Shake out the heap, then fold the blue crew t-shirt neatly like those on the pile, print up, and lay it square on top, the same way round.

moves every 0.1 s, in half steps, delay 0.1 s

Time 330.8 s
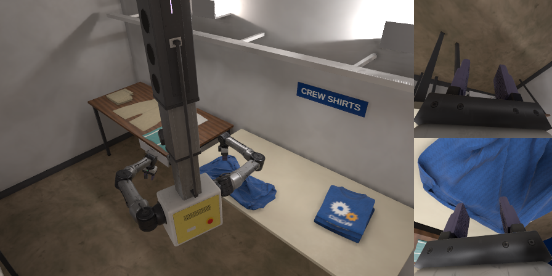C534 R512855717499600501494501400054e563818652 L368866680477597507407476529044e353801602

R506502542500536500500e476500517
R506500542500536500500
R506500542500536500500
R508500542499536498503
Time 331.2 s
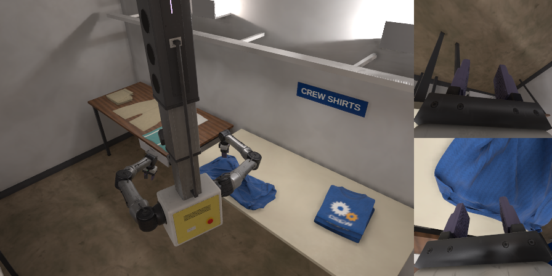C534 R513855724499600501471501404054e558819656 L368867680477597507407476529044e353801602

R508502542499536498500
R505502540500536500505
R507502540500536500500
R507500540500536500500
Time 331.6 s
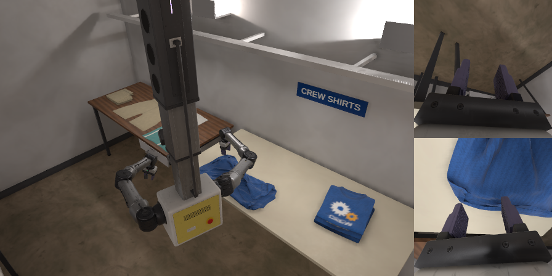C534 R515856734499600500444500417059e551819660 L368866680477597507407476529044e353801602

R507500540500534500500
R506500536500532500500
R505500528499524498500
R503500520499518498500
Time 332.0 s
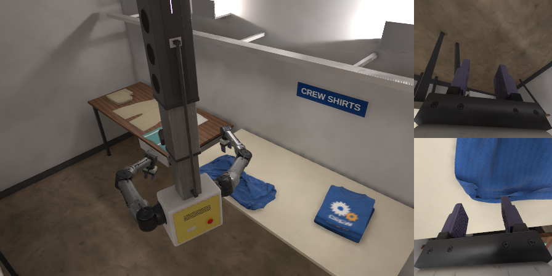C534 R516856741499600500427499431059e542818664 L368866680477597507407476529044e353801602

hold
R501500504502504499500
hold
hold
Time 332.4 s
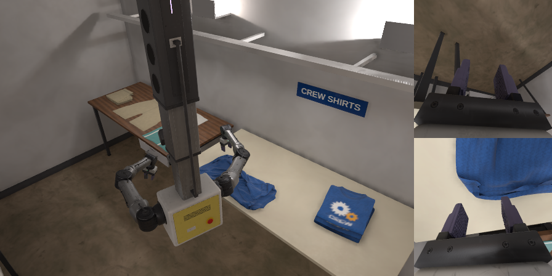C534 R517856744500600500422500438059e539818666 L368866680477597507407476529044e353801602

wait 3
R501500502
hold
hold
R500500500
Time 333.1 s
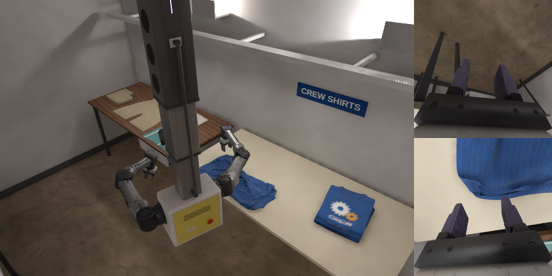C534 R517856744500600500422500438059e539818666 L368867680477597507407476529044e353801602

hold
R503510501500502500495
R505526502500506500500
R506544504500512500484
R508558504500518500500
